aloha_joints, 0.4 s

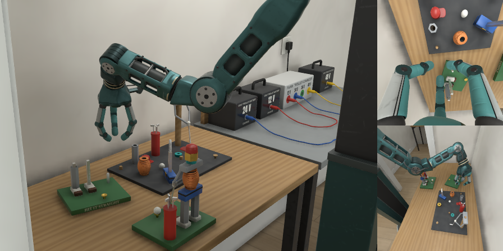R joints -22 29 82 -33 -87 -127, 555 127 131, -1 1 -100, -81 59 1, 32, tips 0 -24 152, 21 12 152, -21 12 153. Torso joints 753. Camera -384 936 606, 60 -72 -34, -77 -64 2
[-0.380, 0.499, 1.425, -0.570, -1.521, -2.220, 0.21, 0.000, -0.024, 0.152, 0.021, 0.012, 0.152, -0.021, 0.012, 0.153, 0.753]

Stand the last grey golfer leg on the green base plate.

[-0.239, 0.462, 1.402, -0.579, -1.461, -2.194, 0.22, 0.000, -0.024, 0.152, 0.021, 0.013, 0.152, -0.021, 0.013, 0.153, 0.753]
